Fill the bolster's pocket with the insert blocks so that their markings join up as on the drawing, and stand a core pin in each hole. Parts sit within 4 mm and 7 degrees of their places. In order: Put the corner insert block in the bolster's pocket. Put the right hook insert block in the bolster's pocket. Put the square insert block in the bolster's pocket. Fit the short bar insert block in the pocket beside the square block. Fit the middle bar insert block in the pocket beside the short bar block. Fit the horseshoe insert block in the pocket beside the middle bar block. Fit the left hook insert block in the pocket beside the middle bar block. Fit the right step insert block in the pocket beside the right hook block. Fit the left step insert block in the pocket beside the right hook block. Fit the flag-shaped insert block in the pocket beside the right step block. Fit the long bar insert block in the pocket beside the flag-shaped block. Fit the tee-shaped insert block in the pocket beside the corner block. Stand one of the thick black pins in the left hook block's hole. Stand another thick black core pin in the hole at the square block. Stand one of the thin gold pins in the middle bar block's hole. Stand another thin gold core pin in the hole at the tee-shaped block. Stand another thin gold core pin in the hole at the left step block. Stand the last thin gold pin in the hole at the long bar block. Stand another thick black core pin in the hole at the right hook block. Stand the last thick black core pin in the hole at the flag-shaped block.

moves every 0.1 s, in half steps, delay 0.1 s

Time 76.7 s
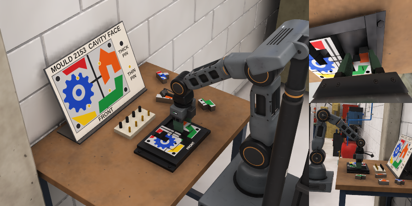C538 R521782577501600500559500581043e578685535

R500504500500500500510
R500502500500500500506
hold
hold
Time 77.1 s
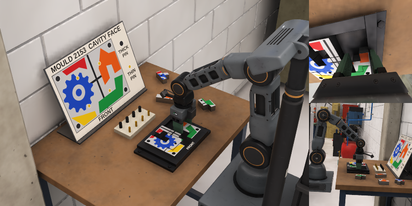C538 R521782577500600500559500581051e578685535

hold
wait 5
R500502500
hold
hold
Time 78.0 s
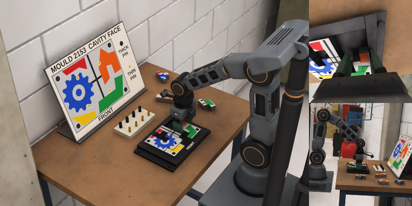C538 R521783577501600500559500581049e577685535

hold
R500492500
R500482500
R502464502
R504452506500502500509
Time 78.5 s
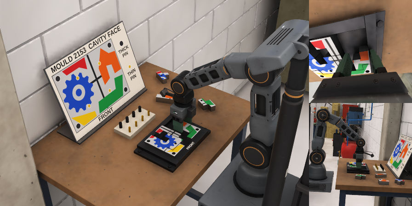C538 R521779577501600499559500581049e579685534

R513454517500508500500
R524468532500514500500
R538482558500520500500
R549494575500524500500
